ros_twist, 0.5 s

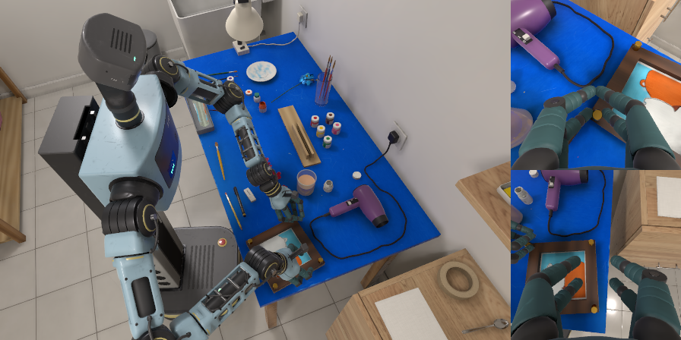R 468 -229 146, 51 24 -82, 42 -91 -1, 40, tips 18 -28 131, 19 28 131, -19 28 131, -19 -28 131. L 478 -25 62, 56 -35 -75, -52 -86 1, 0, tips 18 6 131, 19 -7 131, -19 -12 131, -19 16 131. Base. Camera 374 -581 1185, -3 56 -83, 100 -2 -5

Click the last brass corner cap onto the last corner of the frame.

right_twist: {linear: {x: 0.000, y: 0.000, z: 0.000}, angular: {x: 0.00, y: 0.00, z: 0.00}}
right_gripper: {position: 0.041}
right_thumb: {thumb_x: 0.000, thumb_y: 0.000, thumb_z: 0.000}
right_index: {index_x: 0.000, index_y: 0.000, index_z: 0.000}
right_middle: {middle_x: 0.000, middle_y: 0.000, middle_z: 0.000}
right_ring: {ring_x: 0.000, ring_y: 0.000, ring_z: 0.000}
left_twist: {linear: {x: 0.000, y: -0.001, z: -0.017}, angular: {x: 0.00, y: 0.00, z: 0.00}}
left_gripper: {position: 0.000}
left_thumb: {thumb_x: 0.000, thumb_y: 0.000, thumb_z: 0.000}
left_index: {index_x: 0.000, index_y: 0.000, index_z: 0.000}
left_middle: {middle_x: 0.000, middle_y: 0.000, middle_z: 0.000}
left_ring: {ring_x: 0.000, ring_y: 0.000, ring_z: 0.000}
cmd_vel: {linear: {x: 0.000, y: 0.000}, angular: {z: 0.000}}
